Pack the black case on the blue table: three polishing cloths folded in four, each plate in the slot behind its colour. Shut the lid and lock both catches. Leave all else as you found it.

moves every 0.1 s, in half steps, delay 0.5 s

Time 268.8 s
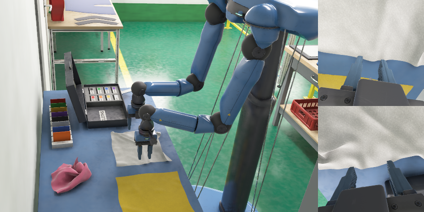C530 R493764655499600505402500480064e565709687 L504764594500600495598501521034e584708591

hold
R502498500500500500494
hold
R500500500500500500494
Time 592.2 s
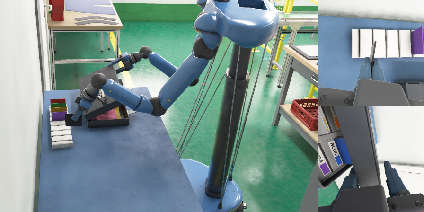C530 R447732760415548480453412489052e570741766 L419740631450587495491500600006e517726648

R450472488505500479500 L519500510500510500500
R448474488505500479500 L519500510500510500500
R446478489504500481500 L517500508502510500500
R444484487504502481500 L517500508502510498500
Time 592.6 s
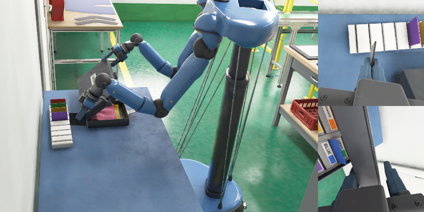C530 R439723758426565483437424486052e548735766 L423740633450587499499501600006e520728648

R442490487506502481500 L517500510500512498500
R440494487504500485500 L517502510500510500500
R440496487503500490500 L517502508500510500500
R438498488501500494500 L517500508500510500500
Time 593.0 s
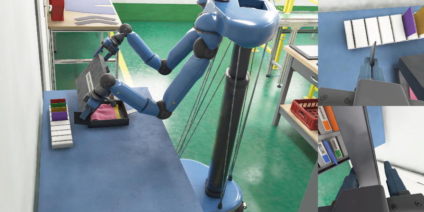C530 R429716756437576485426435483052e528725765 L428740635450586503507501600006e524730648

R438502486 L519500510500510500500
R438506486500500500500 L519500510500510498500
R440500487500500500500 L519498508500510498500
R444502487500500498500 L521498507500510500500
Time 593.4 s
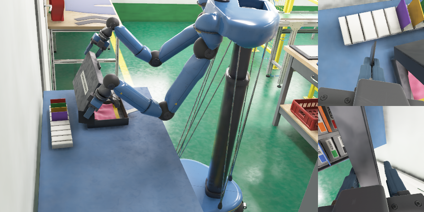C530 R417712753447584488418445481052e513712763 L433740637450586507515500599006e527732648

R448504486 L523498509500510500500
R454506490502500500500 L521498509500510500500
R461508491 L519498510500512500500
R469508494 L521498509502510500500
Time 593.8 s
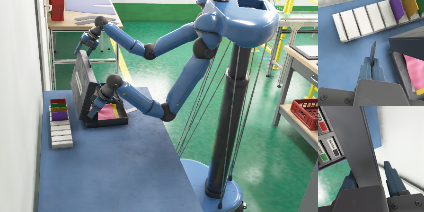C530 R403712750449585488417448481052e504700761 L437740639451587511522500597006e530733649

R477508497500502500500 L521498509502510500500
R484504498 L517498508500508500500
R490500497500500500500 L513498504500506500500
hold
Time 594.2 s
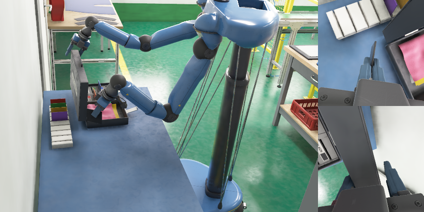C530 R392713748451586489416450480052e497688759 L442739641452587515530501595006e532734649

R500500500 L502500500
hold
hold
L496500517500508500500
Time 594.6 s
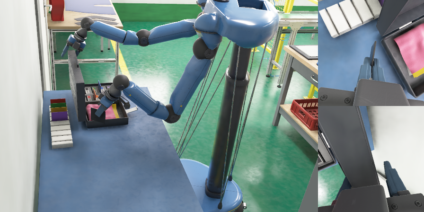C530 R387715747451587489415450481052e494679759 L446739642453587518537500593006e535735649

L491500537500516500500
L485500554500524500500
L482502565500530500500
L481502569500532500500
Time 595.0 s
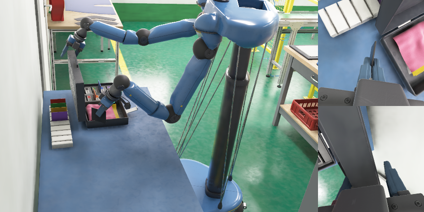C530 R387715746451587489415450481052e494678759 L446739642454587519537500593006e535736649

L481502569500532502500
L481502569500532502500
L483502569500530500500
L483500569500530500500
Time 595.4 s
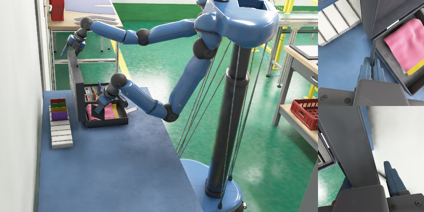C530 R387715746451587489416450481052e494678759 L444740652457587525550500586006e533735650

L481502569502532500500
L476504568502532500500
L474506566500530500500
L470508566500528500500
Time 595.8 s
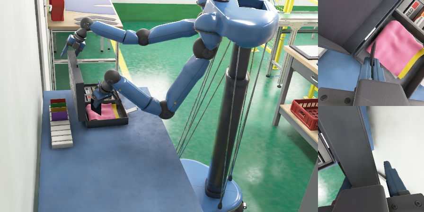C530 R387715746451587489416450481052e494678759 L439740669465587535572500569006e526732654

L468510567500526502500
L468510565500524502500
L468508565500522500500
L472506568500512500500
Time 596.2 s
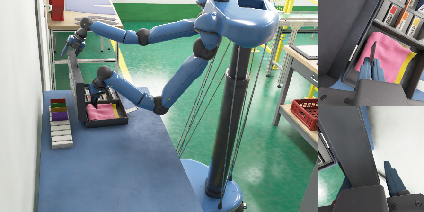C530 R387715747451587489416450481052e494678759 L434742683474587543585500552006e521729657

L477506571
L479506571500500502500
L479504571
L477506570
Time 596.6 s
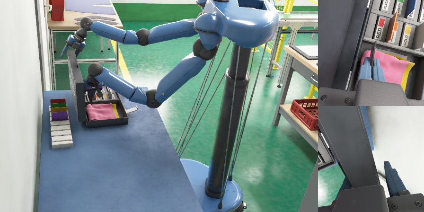C530 R387715747451587489416450481052e494678759 L427744698483587547594500534006e512723662

L477506570
L477504571
L477504571
L479506569
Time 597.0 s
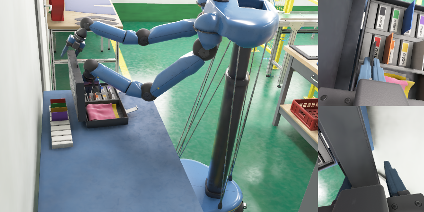C530 R387715747451587489416450481052e494678759 L421746716485587547595500530006e505716671

L480506567
L483508557
L487508540
L492506519
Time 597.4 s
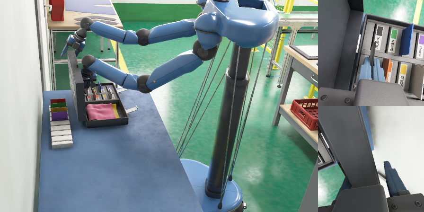C530 R387715747451587489415450481052e494678759 L416747730485587547595500530006e501711677

L499500504
hold
hold
L498504502
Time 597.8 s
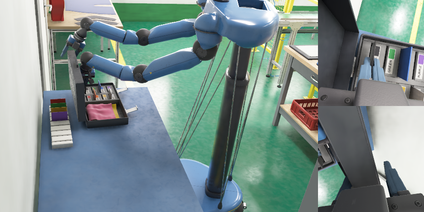C530 R387715747451587489416450481052e494678759 L412750744485587547595500530006e496701685

L497508504
L499510504
L500510502
L500506500
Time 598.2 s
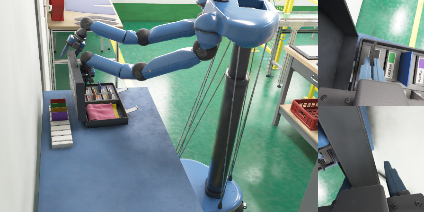C530 R387715746451587489416450481052e494678759 L412750745484587547595500531006e495699687

L500504500
hold
hold
hold
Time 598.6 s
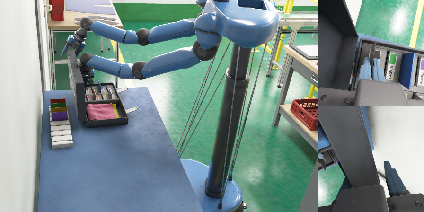C530 R387715747451587489415450481052e494678759 L411752746485587547595500531006e494697688

L502502498
L502506498
L500510500
L500514500
L500516500
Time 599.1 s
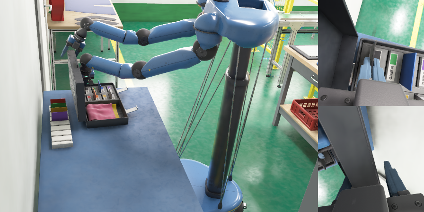C530 R387715747451587489416450481052e494678759 L411753746485587547595500531006e494697688

L500514500
L500512500
L500512500
L500508500
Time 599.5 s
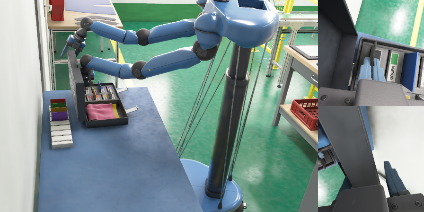C530 R387715747451587489416450481052e494678759 L411755746485587547595500531006e494697688

L502506500
hold
hold
L500502500500500500514
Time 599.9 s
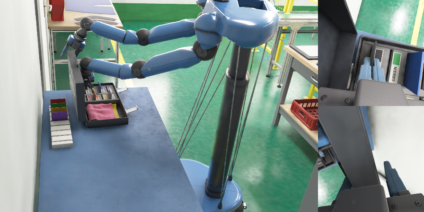C530 R387715747451587489416450481052e494678759 L411759746485587547595500531006e493696688

hold
hold
hold
L500498500
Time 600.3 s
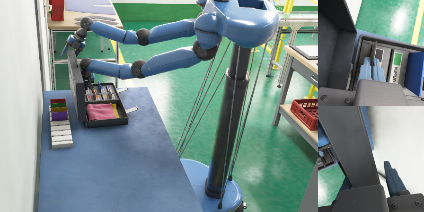C530 R387715747451587489416450481052e494678759 L411759746484587547595500531006e493696688

hold
hold
L502490498
L503482494
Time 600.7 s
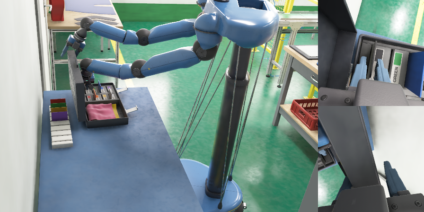C530 R387715747451587489415450481052e494678759 L411760746485587547595500531020e493695688

L504472487
L506460483
L509448477
L509444475
L506466485
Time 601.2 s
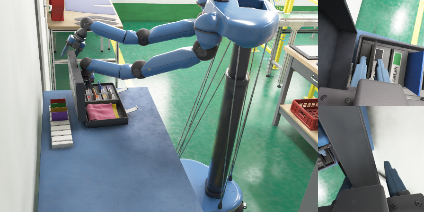C530 R387715747451587489416450481052e494678759 L411758746484587547595500531020e494696688

L501488496
hold
L500500500
L504500498
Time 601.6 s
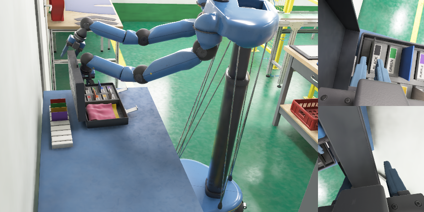C530 R387715747451587489415450481052e494678759 L413749741484587547595501531020e496702685

L512496480500496500500
L521494461500494500500
L531490442500490500500
L539488426500488500500
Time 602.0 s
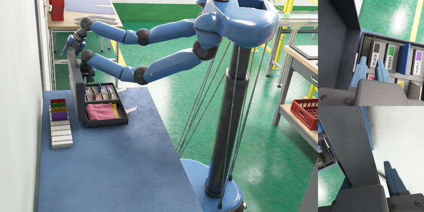C530 R387715747451587489415450481052e494678759 L413746740484587547595500531020e497703684

L542490420500488500500
L543490422500488500500
L543488422500486498500
L542488420500486498500
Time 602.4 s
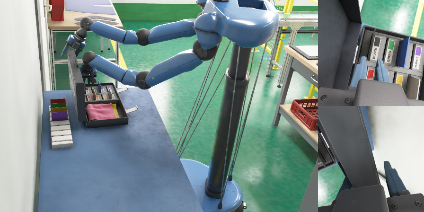C530 R387715747451587489415450481052e494678759 L416745734483587547594500534020e500708681

L542488420500488500500
L542490420500488500500
L538492419500484498500
L532494415500480498500
